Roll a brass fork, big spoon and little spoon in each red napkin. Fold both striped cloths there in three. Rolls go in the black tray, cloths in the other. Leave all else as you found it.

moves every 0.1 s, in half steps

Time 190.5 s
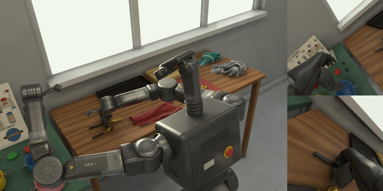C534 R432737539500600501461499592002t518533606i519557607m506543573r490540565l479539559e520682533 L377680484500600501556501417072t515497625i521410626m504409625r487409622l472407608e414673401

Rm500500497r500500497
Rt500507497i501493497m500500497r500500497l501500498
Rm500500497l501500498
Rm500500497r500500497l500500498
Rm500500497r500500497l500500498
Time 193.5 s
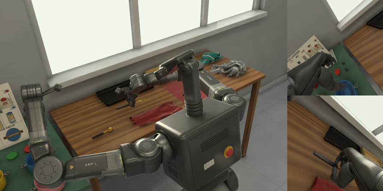C534 R470720559500600499458501591002t518534606i518557608m507545563r490542556l478542551e556673560 L377680484500600501556501417072t515497625i521410626m504409625r487409622l472407608e414673401

R569496535
R569498537
R570498536499498499500
R570498536
R570498536500498500500
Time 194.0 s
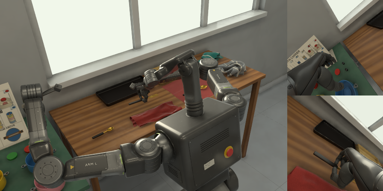C534 R487720568500600499456501590002t518534606i518557608m507545563r490542556l478542551e575673564 L377680484500600501556501417072t515497625i521410626m504409625r487409622l472407608e414673401

R568498536500498500500
R568498536500496500500
R568498536
R570498536500498500500
R570498536
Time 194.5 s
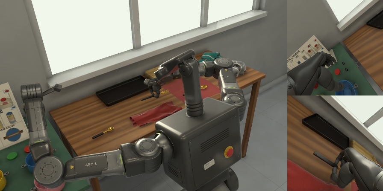C534 R502720577500600500454500589002t518534606i518557608m507545563r490542556l478542551e593674565 L377680484500600501556501417072t515497625i521410626m504409625r487409622l472407608e414673401

R569498535500498500500
R570498536
R569498537500496500500
R569498537
R569498535
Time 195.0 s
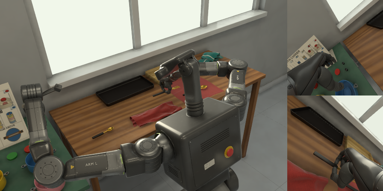C534 R519720586500600500452500588002t518534606i518557608m507545563r490542556l478542551e611676561 L377680484500600501556501417072t515497625i521410626m504409625r487409622l472407608e414673401

R570498536500498500500
R570498536
R569498537500498500500
R569500537500498500500
R569502537500496500500
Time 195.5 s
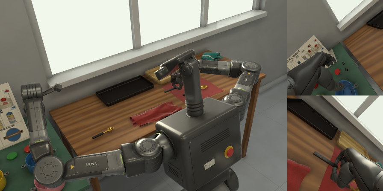C534 R538721596500600499450501587002t518534606i518557608m507545563r490542556l478542551e625677555 L377680484500600501556501417072t515497625i521410626m504409625r487409622l472407608e414673401

R568504536e547498471
R568508536
R565512536
R563520537
R560520537
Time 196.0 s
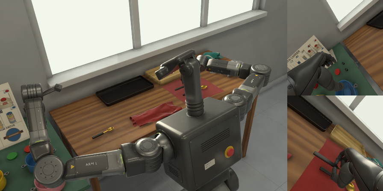C534 R554724606500600499449501586002t518534606i518557608m507545563r490542556l478542551e635677548 L377680484500600501556501417072t515497625i521410626m504409625r487409622l472407608e414673401

R556520535
R551516529
R540512523
R528508516
R514502506
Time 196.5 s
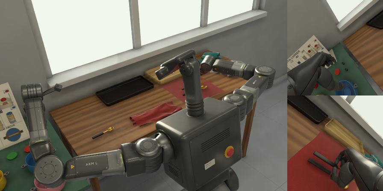C534 R564728612500600499449501586002t518534606i518557608m507545563r490542556l478542551e640679545 L378680484500600501556501417072t515497625i521410626m504409625r487409622l472407608e414673401

R504498502
hold
hold
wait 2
Rt502507497i502492496r500501500
R497498497
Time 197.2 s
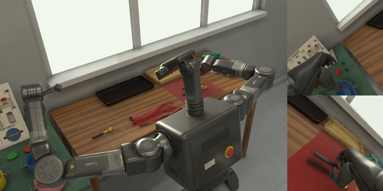C534 R564728612500600500449501586002t518534606i519557608m507545563r490542556l478542551e640679545 L378680484500600501556501417072t515497625i521410626m504409625r487409622l472407608e414673401

hold
hold
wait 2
R502502496
R502506496
R502510496
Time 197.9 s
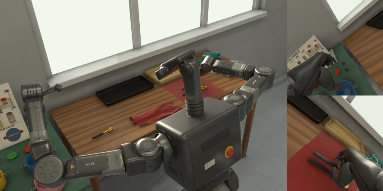C534 R563729612500600499449501586002t519534606i520556608m507545563r490543556l478542551e640679545 L378680484500600501556501417072t515497625i521410626m504409625r487409622l472407608e414673401

R501510499
R500512497
R502512496
R502512496
R501508499
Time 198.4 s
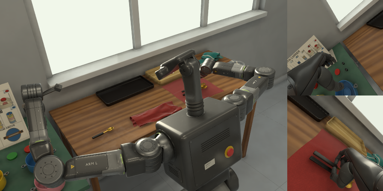C534 R564733612500600499449501586002t519534606i520556608m507545563r490543556l478542551e640679545 L378680484500600501556501417072t515497625i521410626m504409625r487409622l472407608e414673401

R500506497
hold
hold
hold
Rt500504499i500496498
Rt500501500i500499500
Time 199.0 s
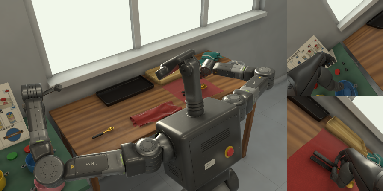C534 R563733611500600499449501586002t519534607i519557608m507545563r490543556l478542551e640680545 L378680484500600501556501417072t515497625i521410626m504409625r487409622l472407608e414673401

Rt500499500i500501500
Rt500498500i500502500
Rt500497499i500502499
Rt500497500i500503500
Rt500497500i500505500m500499502r500499502l500499501
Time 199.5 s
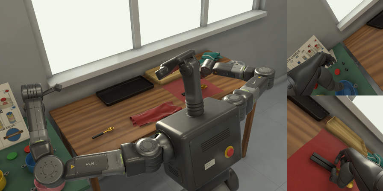C534 R563733611500600500449501586006t518531606i519559608m507545563r490543556l478542551e640679545 L378680484500600501556501417072t515497625i521410626m504409625r487409622l472407608e414673401

Rt500499500i499505500m500499506l500499502
Rt499500500m500498507r500498506l501498505
Rm500499507r500499504l500499503
Ri499500500m500500506l501498505
Rr500500502l501499504
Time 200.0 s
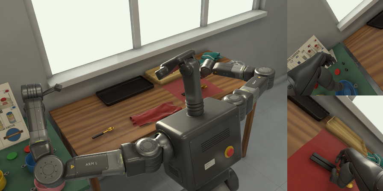C534 R563733611500600500449501586009t518530607i518564608m507543572r490541561l478540556e640679545 L378680484500600501556501417072t515497625i521410626m504409625r487409622l472407608e414673401

Rl501499503
Rr500500502l500500502
Rr500500502
R501496499i500501500r500500502
R501482499r500500502
R500466500t500498500i500502500
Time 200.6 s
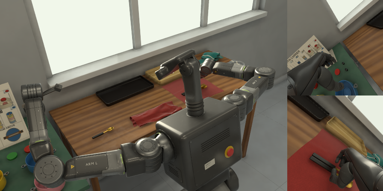C534 R563731611500600500449501586010t518530607i518565608m507544574r490541565l478539559e640679544 L378680484500600501556501417072t515497625i521410626m504409625r487409622l472407608e414673401

R494448497
R485440489
R462450473
R439468456e479488519
R426486445500498500500
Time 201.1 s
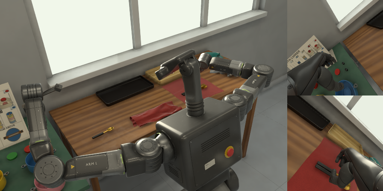C534 R555721605500600500449500586012t518528607i518566608m507544574r490541566l478539559e638677547 L378680484500600501556501417072t515497625i521410626m504409625r487409622l472407608e414673401

R423492445
R423496445
R425496444500498500500
R425496444
R425496444
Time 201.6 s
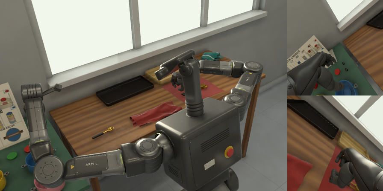C534 R535720592500600500448500585012t518528607i518566608m507544574r490541566l478539559e628676554 L377680484500600501556501417072t515497625i521410626m504409625r487409622l472407608e414673402

R423496445499498501500
R423494445
R423494445500498500500
R425494444500498500500e426486526
R425496444500498500500e421488523
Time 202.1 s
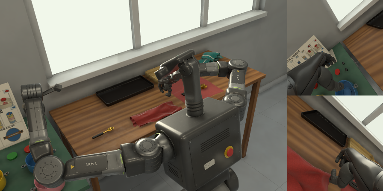C534 R516720578500600499446501584012t518528607i518566608m507544574r490541566l478539559e611675561 L377680484500600501556501417072t515497625i521410626m504409625r487409622l472407608e414673401

R425494447e418490520
R426498445500498500500
R425496447
R425496447
R426494445501498501500
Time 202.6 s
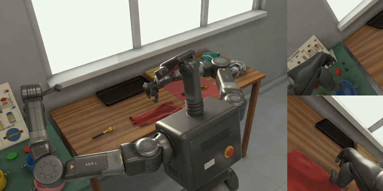C534 R497719565501600500446500584012t518528607i518566608m507544574r490541566l478539559e590674565 L377680484500600501556501417072t515497625i521410626m504409625r487409622l472407608e414673401

R426494445
R425494444500498500500
R426496445499498501500
R426496445
R426496445500498500500
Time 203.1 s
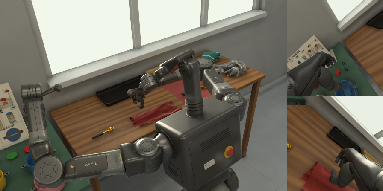C534 R477718551500600500444500583012t518528607i518566608m507544574r490541566l478539559e567673563 L377680484500600501556501417072t515497625i521410626m504409625r487409622l472407608e414673401

R428494447500498500500
R428494447
R425496447501498501500
R423496445501498501500
R425496444
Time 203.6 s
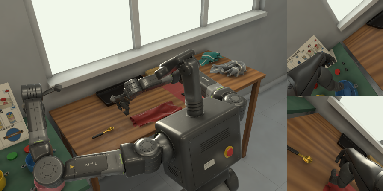C534 R460718539500600500443500582012t518528607i518566608m507544574r490541566l478539559e546671554 L377680484500600501556501417072t515497625i521410626m504409625r487409622l472407608e414673401

R426496445500498503500
R428500447
R428510447500498500500
R429520448500498500500
R436528453
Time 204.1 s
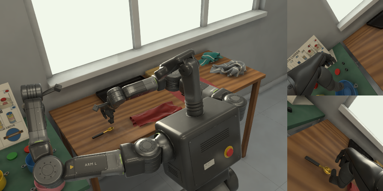C534 R439721524501600500442501581012t518528607i518566608m507544574r490541566l478539559e527672541 L377680484500600501556501417072t515497625i521410626m504409625r487409622l472407608e414672401

R447528462
R460524471
R471518477
R485508487
R497502494
